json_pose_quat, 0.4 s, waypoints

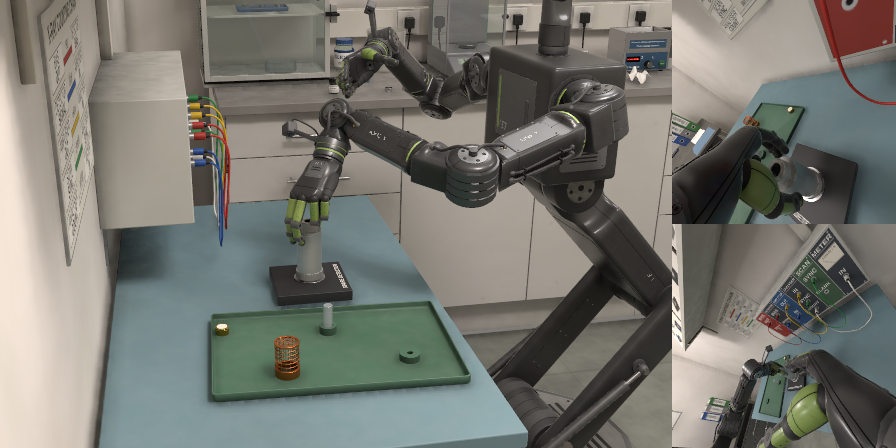R 354 -203 1145, -1 100 -6, 96 -1 -27, 96, tips 15 -12 123, 21 106 124, 4 106 125, -13 107 122, -28 104 102. L 590 129 917, 1 1 -100, -70 -72 -1, 56, tips 15 -11 125, 24 -82 126, 7 -83 126, -10 -40 66, -21 -39 60. Base. Camera 987 1615 1519, -27 -89 -36, -96 29 0
{"right": {"position": [0.354, -0.203, 1.145], "rotation": [0.549, -0.579, -0.442, -0.409], "gripper": 0.096, "thumb": [0.015, -0.012, 0.123], "index": [0.021, 0.106, 0.124], "middle": [0.004, 0.106, 0.125], "ring": [-0.013, 0.107, 0.122], "little": [-0.028, 0.104, 0.102]}, "left": {"position": [0.590, 0.129, 0.917], "rotation": [0.007, -0.926, 0.377, -0.002], "gripper": 0.056, "thumb": [0.015, -0.011, 0.125], "index": [0.024, -0.082, 0.126], "middle": [0.007, -0.083, 0.126], "ring": [-0.010, -0.040, 0.066], "little": [-0.021, -0.039, 0.060]}, "base": [0.000, 0.000, 0.000]}

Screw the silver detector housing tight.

{"right": {"position": [0.355, -0.203, 1.145]}, "left": {"rotation": [0.005, -0.924, 0.382, -0.001], "gripper": 0.040, "thumb": [0.015, -0.019, 0.125], "index": [0.024, -0.073, 0.126], "middle": [0.007, -0.072, 0.126]}}
